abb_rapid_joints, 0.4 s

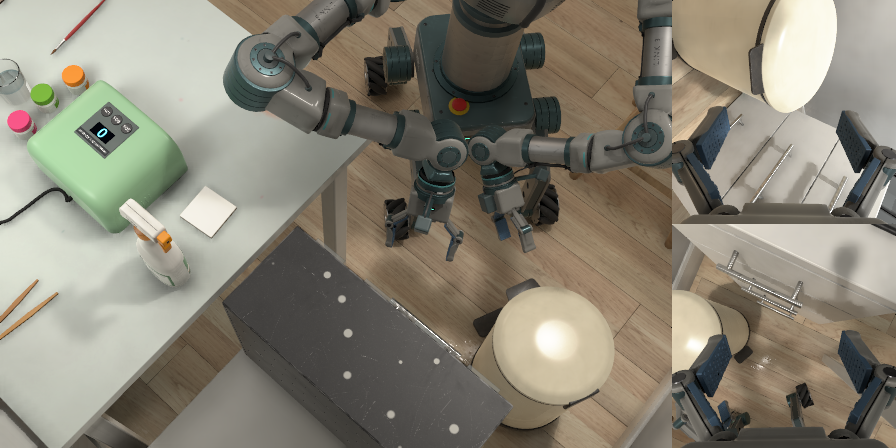R joints 133 49 -123 130 -124 76 -71, 541 -234 663, 49 -18 -85, -35 -94 0, 96. L joints 93 -3 -129 101 -154 101 55, 473 -5 457, 75 24 -62, 58 20 78, 96. Torso joints 83. Base. Camera 1039 -425 2012, -39 3 -92, 11 99 -1
T_ROB_R: MoveAbsJ [133.4,48.8,-123.0,130.4,-124.0,75.9,-70.9], vmax, fine, tool0;
T_ROB_R: g_MoveTo 95.7;
T_ROB_L: MoveAbsJ [93.4,-3.4,-129.1,100.7,-154.0,101.0,54.6], vmax, fine, tool0;
T_ROB_L: g_MoveTo 95.5;
Set_torso [83.2];
Set_base [0.0,0.0,0.0];

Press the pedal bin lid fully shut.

Stop;
